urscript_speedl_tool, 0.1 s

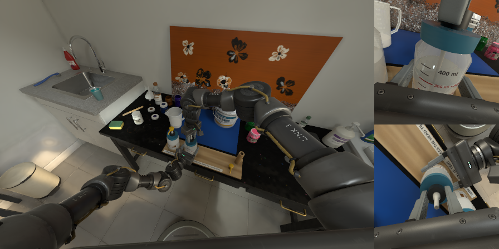R 24 593 456, 1 100 -1, -74 0 -67, 35. L 29 689 466, 48 14 86, 87 0 -49, 79. Base. Head -3 46. Camera 748, 0 72 69, 100 0 0

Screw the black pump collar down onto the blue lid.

speedl(in_tool([0.001, 0.000, 0.003, 0.00, -0.01, 1.94]), a=5) # right
rq_move(140) # right
speedl(in_tool([0.000, 0.000, 0.000, 0.00, 0.00, 0.00]), a=5) # left
rq_move(81) # left
set_base([0.000, 0.000, 0.00])
set_head([0.00, 0.00])
